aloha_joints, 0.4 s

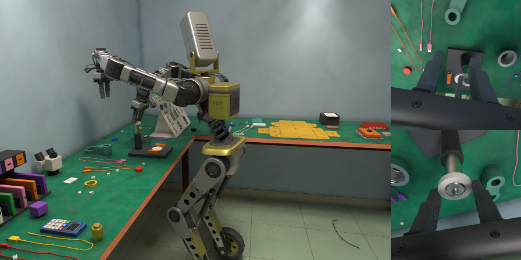R joints 106 -5 -101 94 85 -78 95, 400 111 184, 34 3 -94, -9 100 0, 42. L joints 116 31 -101 70 110 -101 -133, 522 200 327, 0 0 -100, 15 -99 0, 35. Torso joints 357. Base. Camera -583 1331 540, 44 -86 -26, -89 -45 -1
[2.029, 0.546, -1.754, 1.217, 1.916, -1.761, -2.323, 0.32, 1.855, -0.083, -1.767, 1.635, 1.488, -1.354, 1.652, 0.39, 0.357, 0.000, 0.000, 0.000]

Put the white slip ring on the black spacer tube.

[2.028, 0.546, -1.755, 1.218, 1.915, -1.759, -2.322, 0.32, 1.790, -0.100, -1.833, 1.635, 1.415, -1.303, 1.691, 0.30, 0.358, 0.000, 0.000, 0.000]
